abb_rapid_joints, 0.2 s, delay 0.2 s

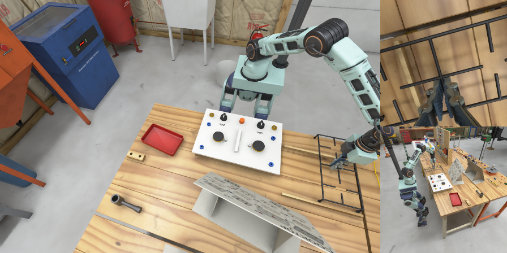R joints -35 49 17 77 -17 57 -35, 455 419 914, 1 -1 -100, 100 1 1, 5. Torso joints 371. Base. Camera 934 -41 1717, -52 -22 -82, -31 95 -6
MoveAbsJ [-34.7,48.8,17.1,76.7,-16.6,56.9,-35.4], vmax, fine, tool0;
g_MoveTo 4.8;
Set_torso [371.1];
Set_base [0.0,0.0,0.0];

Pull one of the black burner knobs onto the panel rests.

MoveAbsJ [-34.6,49.3,17.2,76.1,-16.5,57.5,-35.6], vmax, fine, tool0;
g_MoveTo 30.0;
Set_base [0.1,0.0,0.0];
